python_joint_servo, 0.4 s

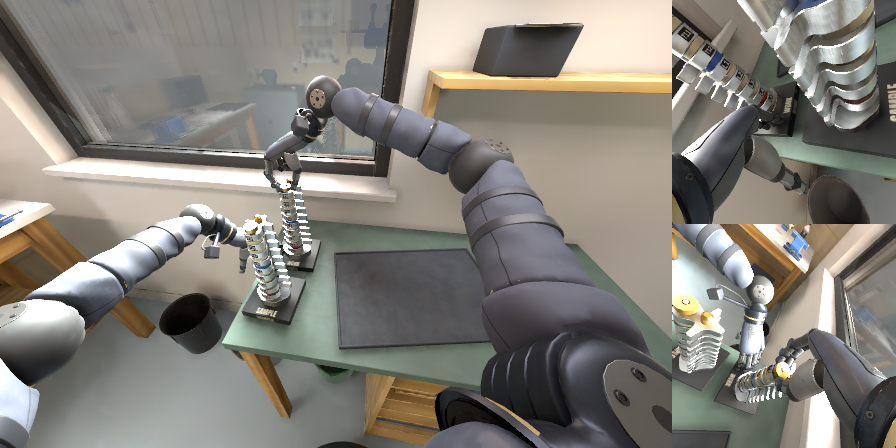R joints 102 42 -84 79 103 -70 -11, 620 -168 272, -1 -1 -100, 64 77 -1, 19, tips 11 31 123, 24 64 125, 7 66 125, -10 43 56, -22 42 51. L joints 82 3 -97 41 -54 60 112, 626 -61 34, 1 -2 -100, 6 100 -2, 96, tips 15 12 123, 21 -104 125, 3 -107 125, -12 -107 122, -28 -104 102. Torso joints 647. Base. Head -29 39. Camera 123 -40 550, 68 -37 -63, -48 -88 0
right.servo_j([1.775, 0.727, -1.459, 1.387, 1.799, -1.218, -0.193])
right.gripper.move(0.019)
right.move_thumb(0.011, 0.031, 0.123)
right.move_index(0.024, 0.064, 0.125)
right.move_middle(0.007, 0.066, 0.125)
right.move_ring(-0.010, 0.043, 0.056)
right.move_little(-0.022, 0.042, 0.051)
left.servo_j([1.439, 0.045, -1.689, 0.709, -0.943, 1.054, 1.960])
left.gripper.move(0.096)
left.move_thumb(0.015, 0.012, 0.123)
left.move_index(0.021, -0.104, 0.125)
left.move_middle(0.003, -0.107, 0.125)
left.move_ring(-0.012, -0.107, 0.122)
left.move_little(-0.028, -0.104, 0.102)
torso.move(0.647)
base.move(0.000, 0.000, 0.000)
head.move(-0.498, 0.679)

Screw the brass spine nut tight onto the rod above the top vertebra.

right.servo_j([1.842, 0.751, -1.554, 1.520, 1.582, -1.163, 0.295])
right.gripper.move(0.004)
right.move_thumb(0.012, 0.036, 0.122)
right.move_index(0.024, 0.062, 0.124)
right.move_middle(0.007, 0.064, 0.124)
right.move_ring(-0.010, 0.044, 0.055)
left.servo_j([1.434, 0.023, -1.699, 0.675, -0.949, 1.068, 1.955])
left.move_thumb(0.015, 0.012, 0.124)
left.move_index(0.021, -0.106, 0.125)
left.move_middle(0.003, -0.107, 0.126)
left.move_little(-0.028, -0.105, 0.102)
base.move(0.000, 0.000, -0.001)
head.move(-0.497, 0.679)
